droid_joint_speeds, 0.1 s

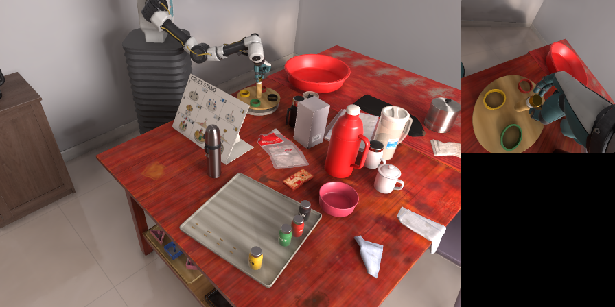R joints 52 19 63 49 -100 -65, 598 -298 171, -1 0 -100, 41 91 0, 34, tips 15 22 124, 24 71 125, 6 72 125, -10 40 66, -22 39 60. Torso joints 341. Base. Camera 538 -2105 1124, -4 77 -64, 100 5 0

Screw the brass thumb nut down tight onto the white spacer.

[0.55, -0.11, -1.01, -0.22, -0.19, -1.00, 0.64, 0.000, 0.000, 0.000, 0.000, 0.000, 0.000, 0.000, 0.000, 0.000, 0.000, 0.000, 0.000, 0.000, 0.000, 0.000, 0.000, 0.000, 0.000, 0.00]
